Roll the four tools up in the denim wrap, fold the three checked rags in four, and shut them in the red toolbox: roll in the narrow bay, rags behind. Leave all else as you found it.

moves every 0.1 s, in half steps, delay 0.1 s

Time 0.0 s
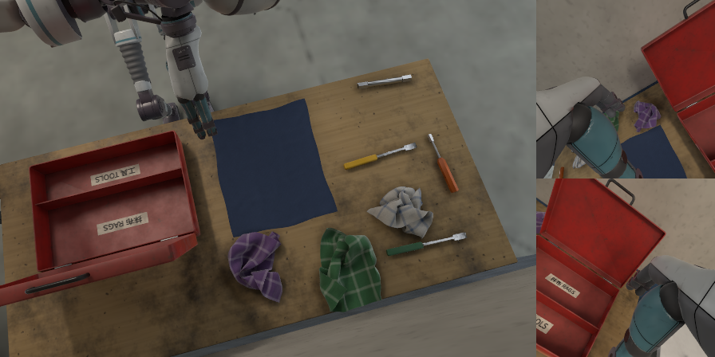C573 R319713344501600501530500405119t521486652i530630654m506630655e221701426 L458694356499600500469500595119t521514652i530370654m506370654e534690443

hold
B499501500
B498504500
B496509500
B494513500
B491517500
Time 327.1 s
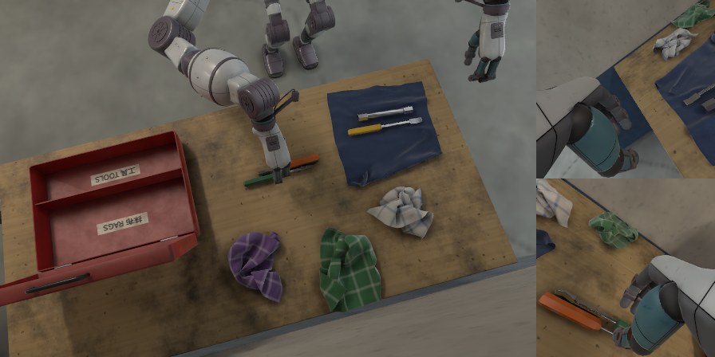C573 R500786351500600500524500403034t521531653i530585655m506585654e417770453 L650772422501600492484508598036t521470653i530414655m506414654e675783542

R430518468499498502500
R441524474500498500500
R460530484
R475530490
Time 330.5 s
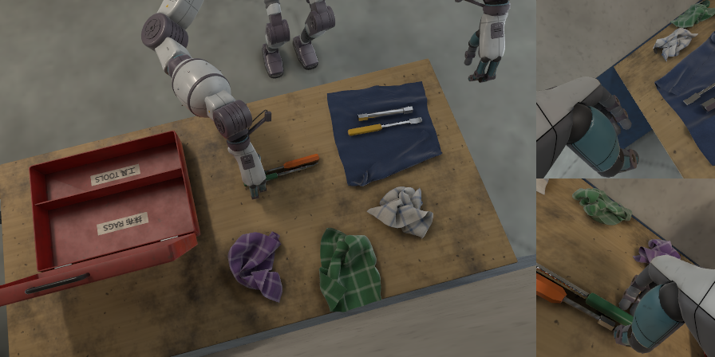C573 R485799344500600500527500404025t521535653i530581655m506581654e410773458 L650772422501600493484508598036t521470653i530414655m506414654e675783542

Rt500503500i500495500m500496500
Rt500503500i500495500m500496500
Rt500504500i500495500m500496500
Rt500504500i500495500m500496500
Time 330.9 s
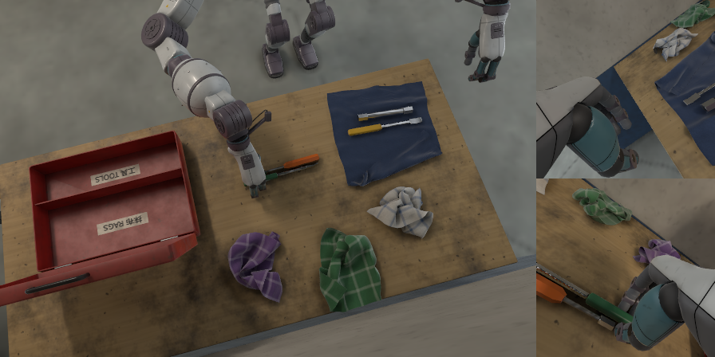C573 R485799344500600500527500404017t521539653i530576655m506577654e410773458 L650772422501600493484508598036t521470653i530414655m506414654e675783542

Rt500504500i500494500m500496500
Rt500499500i500499500m500496500
Rt500502499i500497499m500499500
Rt501515495i500491496m500497498
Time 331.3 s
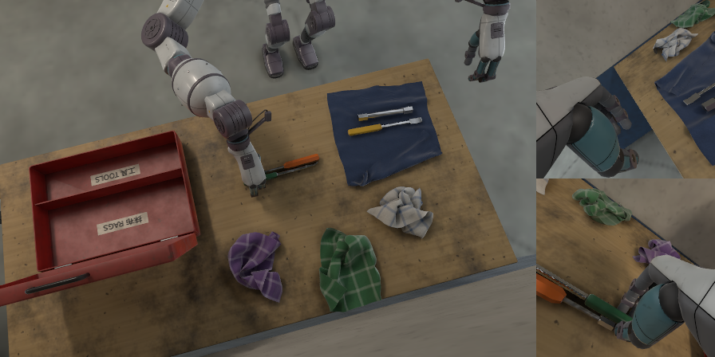C573 R485799344500600500527500404014t521539654i530573655m506573655e410773458 L650772422501600492484508598036t521470653i530414655m506414654e675783542

Rt503526491i500484494m500494497
Rt504531488i499481492m501492496
Rt504529489
R500502500m501491496
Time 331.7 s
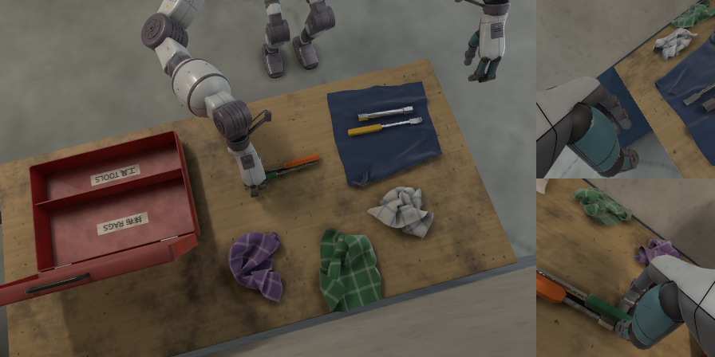C573 R485799344500600500527500404010t521542652i529572654m506573654e410773458 L650772422501600493484508598036t521470653i530414655m506414654e675783542

hold
hold
hold
R500504500
hold
R500502500
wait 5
R500498500
R500494500
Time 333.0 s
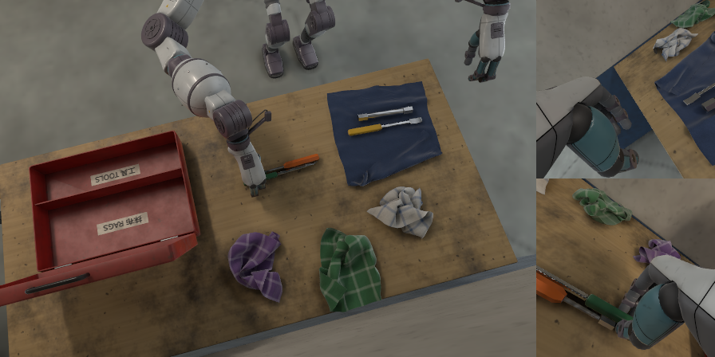C573 R485799344500600500527500404010t521542652i528572654m506573654e410774458 L650772422501600492484508598036t521470653i530414655m506414654e675783542

R500484500
R500476500
R500468500
R502464501
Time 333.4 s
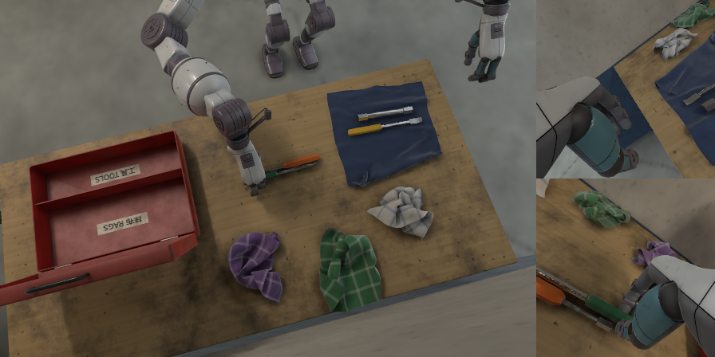C573 R485796344500600500527500404010t521542652i528572654m506573654e410773458 L650772422501600493484508598036t521470653i530414655m506414654e675783542

R506464502
R513466506
R527474514
R541478521500502500500
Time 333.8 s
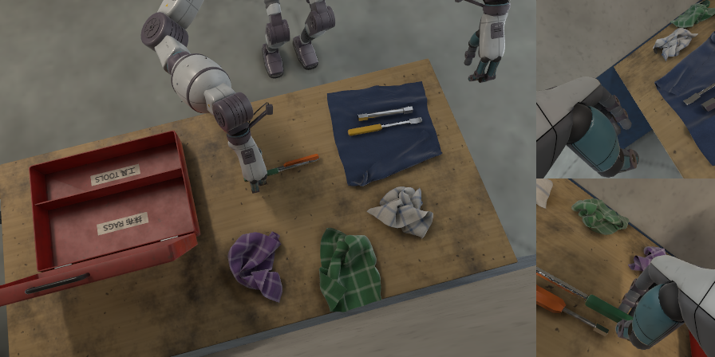C573 R486789345500600500527500404010t521542652i528572654m506573654e411770456 L650772422501600493484508598036t521470653i530414655m506414654e675783542

R556484529
R564486534
R569488538500502500500e520502489
R570488539e524500487
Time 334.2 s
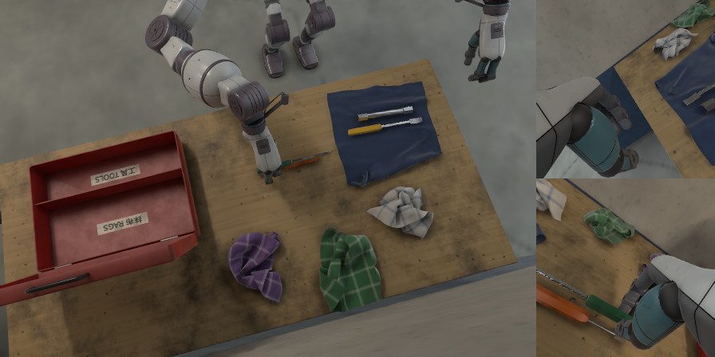C573 R498786351500600500526500403010t521542652i528572654m506573654e414771455 L650772422501600493484508598036t521470653i530414655m506414654e675783542

R570488539501502498500e527504485
R573490538e532506486
R572490537
R572488537500502500500
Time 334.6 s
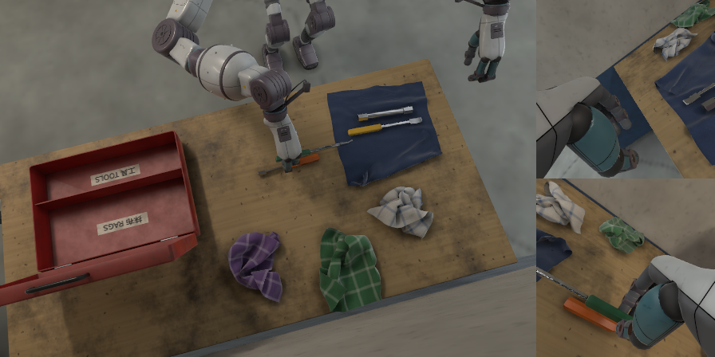C573 R514784360500600500524500403010t521542652i528572654m506573654e422772451 L650771422501600493484508598036t521470653i530414655m506414654e675782542

R570490539
R570492539500502500500
R570494539
R569498541501502498500e542506485
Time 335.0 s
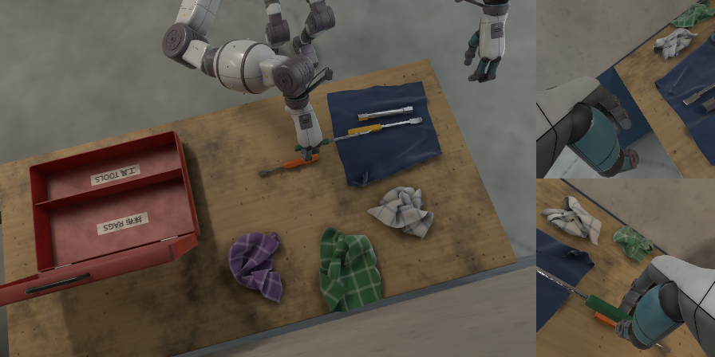C573 R526782367500600499523499403010t521542652i528572654m506573654e428773449 L650772422501600493484507598036t521470653i530414655m506414654e675782542

R569500541e543504484
R570502539500504500500e547506484
R572506540e551508486
R572504540500502500500e552508488
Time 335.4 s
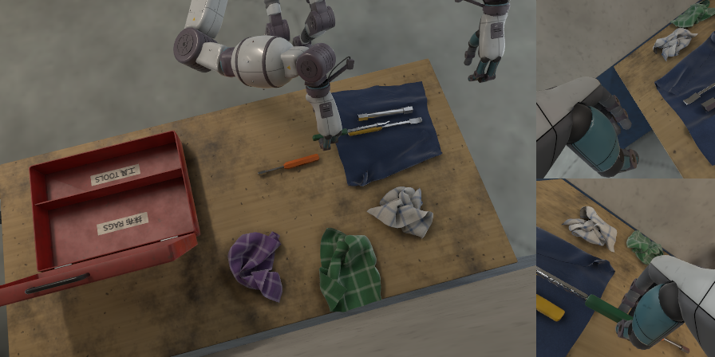C573 R541783376500600499521499402010t521542652i528572654m506573654e437775446 L650772422501600493484507598036t521470653i530414655m506414654e675783542

R569504541501502498500e552508488
R569504541e554508489
R566504538500504500500
R563508536
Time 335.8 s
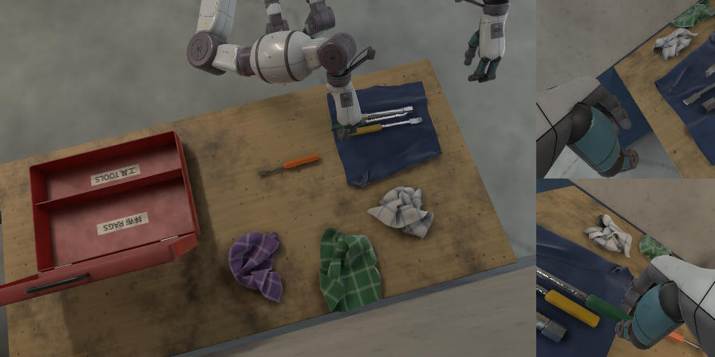C573 R556783385500600500519500402010t521542652i528572654m506573654e450777443 L650772422501600493484508598036t521470653i530414655m506414654e675783542

R554516530
R544524521
R533528513
R523526509
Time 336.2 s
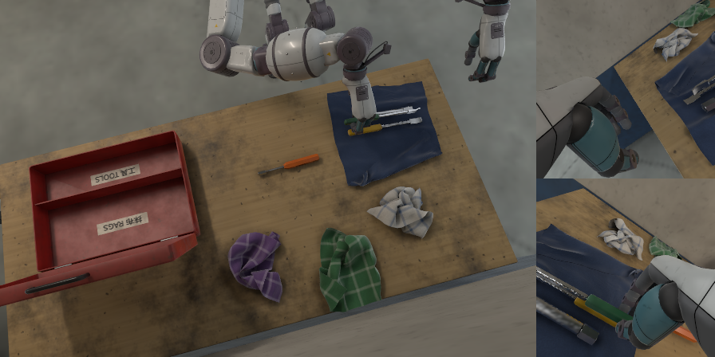C573 R565787390500600500518500402010t521542652i528572654m506573654e457779443 L650772422501600493484508598036t521470653i530414655m506414654e675783542

R514518505
R508512503
hold
R502502501
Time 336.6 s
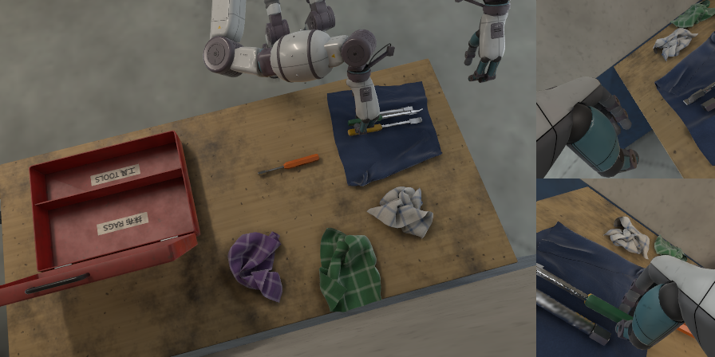C573 R568791391500600500518500402010t521542652i528572654m506573654e459781443 L650772422501600493484508598036t521470653i530414655m506414654e675783542

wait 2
R500500500
R500502500
R499506502
R499510502
